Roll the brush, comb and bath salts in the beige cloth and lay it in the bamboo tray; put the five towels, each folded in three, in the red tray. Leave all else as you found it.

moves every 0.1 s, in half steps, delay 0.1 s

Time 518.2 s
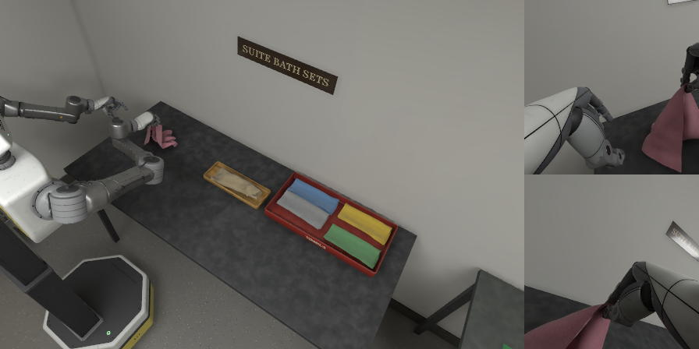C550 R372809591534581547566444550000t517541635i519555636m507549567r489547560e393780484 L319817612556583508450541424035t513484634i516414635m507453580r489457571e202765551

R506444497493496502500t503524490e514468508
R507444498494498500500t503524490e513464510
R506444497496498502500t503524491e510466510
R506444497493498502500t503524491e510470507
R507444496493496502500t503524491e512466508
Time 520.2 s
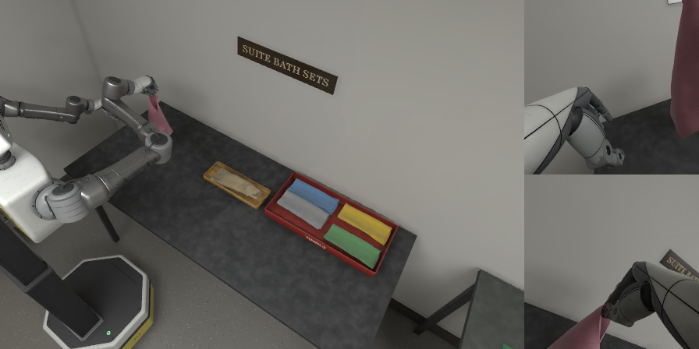C550 R378759586527590535563456565000t517542635i519555636m507549567r489547560e404751487 L319817612556583508450541424035t513484634i516414635m507453580r489457571e202765551

R505474491497500500500t503524491
R505478491t503524490
R504482493t503524490
R501486493t503524490
R501486493500498500500t503524491
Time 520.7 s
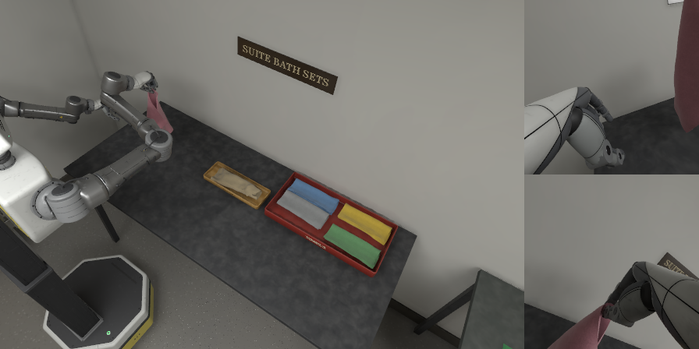C550 R379754585527590533563457565000t517542635i519555636m507549567r489547560e405747487 L319817612556583508450541424035t513484634i516414635m507453580r489457571e202765551

R501488493t503524491
Rt503524491
R501496496t503524491
Rt503524491
Rt503524490
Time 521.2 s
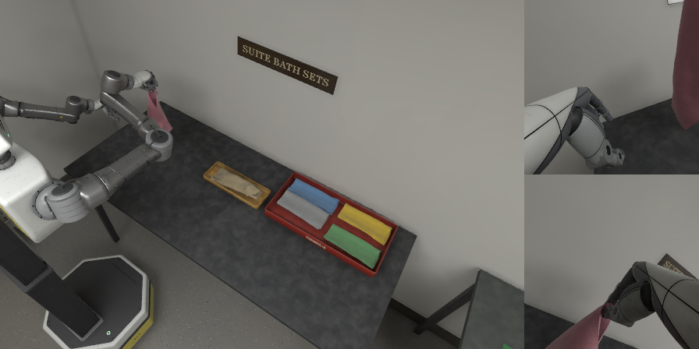C550 R379752585527590533562457566000t517542635i519555636m507549567r489547560e406746487 L319817612556583508450541424035t513484634i516414635m507453580r489457571e202765551

Rt503524490
Rt503524490
Rt503524491
Rt503524491
Rt503524491
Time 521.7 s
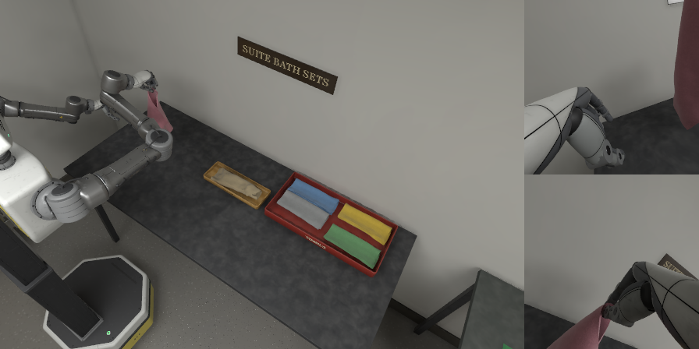C550 R379752585527590533562457566000t517542635i519555636m507549567r489547560e406746487 L319817612556583508450541424035t513484634i516414635m507453580r489457571e202765551

Rt503524491
Rt503524491
Rt503524490
Rt503524490
Rt503524490
